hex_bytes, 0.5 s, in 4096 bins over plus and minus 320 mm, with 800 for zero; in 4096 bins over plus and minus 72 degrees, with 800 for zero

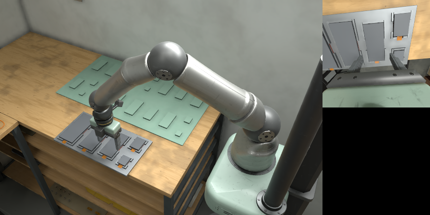R -220 926 788, 1 100 0, 87 0 -50, 79. Base. Camera 990, -1 69 73, 100 1 0

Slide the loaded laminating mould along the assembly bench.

8007F886480080080048A800800800
